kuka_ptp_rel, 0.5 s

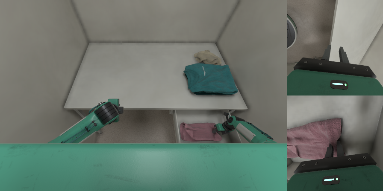R joints 11 45 -37 49 76 -51 -19, 402 -556 675, 0 18 -98, 0 -98 -18, 12. L joints 10 32 -47 130 3 -93 145, 438 144 1011, 53 1 -85, 85 0 53, 28. Torso joints 860. Base. Head 0 57. Camera 124 -2 1637, 54 0 -84, 0 -100 0

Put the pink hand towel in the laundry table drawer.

R: PTP_REL {A1 0.42, A2 0.08, A3 -0.19, A4 -0.93, A5 -0.77, A6 0.29, A7 -0.02}
R: GRIP(38.7)
